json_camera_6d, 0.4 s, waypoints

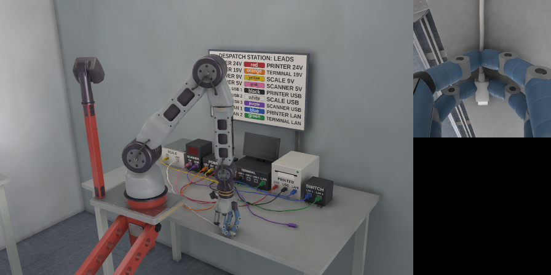R 81 364 1603, 4 95 31, 73 -24 63, 0, tips 18 -5 144, 18 5 144, -18 13 144, -18 -14 145. Base. Camera 1661, -4 -95 -31
{"arm": {"position": [0.081, 0.364, 1.603], "rotation": [-0.677, -0.204, 0.707, 0.735, -0.239, 0.635], "gripper": 0.000, "thumb": [0.018, -0.005, 0.144], "index": [0.018, 0.005, 0.144], "middle": [-0.018, 0.013, 0.144], "ring": [-0.018, -0.014, 0.145]}, "base": [0.000, 0.000, 0.000]}

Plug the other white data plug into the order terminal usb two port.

{"arm": {"position": [0.082, 0.318, 1.597], "rotation": [-0.709, -0.193, 0.679, 0.704, -0.248, 0.665], "gripper": 0.000, "thumb": [0.018, 0.012, 0.135], "index": [0.018, -0.020, 0.129], "middle": [-0.018, -0.015, 0.130], "ring": [-0.018, 0.015, 0.131]}, "base": [0.000, 0.000, 0.000]}
